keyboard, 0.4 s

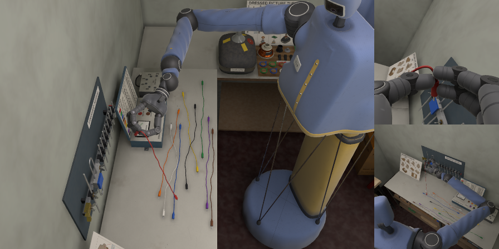R -210 1152 914, -45 13 -89, -80 -50 33, 0, tips 0 -14 160, 15 4 159, -15 11 161. Base. Camera 2503, -1 77 64, 100 2 0

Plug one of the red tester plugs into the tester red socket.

> a62 r1 w11 i7 e16 l8
